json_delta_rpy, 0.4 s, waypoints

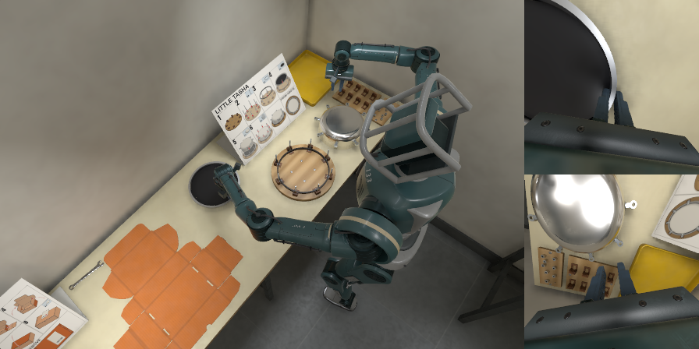R 439 -444 166, 0 -1 -100, 93 35 0, 22. L 593 182 18, 0 0 -100, -99 15 0, 10. Base. Camera 68 611 1381, 30 -38 -88, -84 -53 -6

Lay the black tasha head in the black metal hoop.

{"left": {"position": {"x": -2.3, "y": -0.2, "z": 101.2}, "grip": 0.00}, "base": {"forward": 0.0, "left": -0.1, "turn_left": 0.0}}
